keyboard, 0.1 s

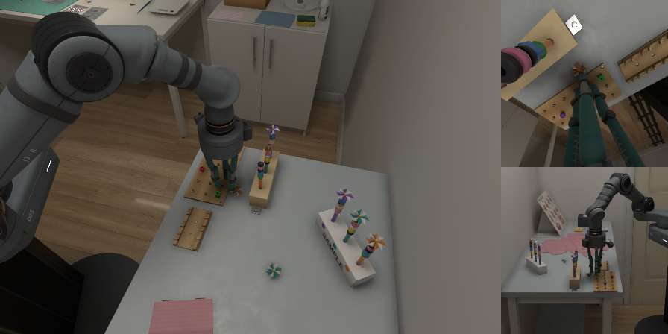R -62 614 467, -1 100 0, -12 0 -99, 26. Base. Camera 647, 1 77 64, 100 -1 0

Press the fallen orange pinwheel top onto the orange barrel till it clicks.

> d1 r8 s1
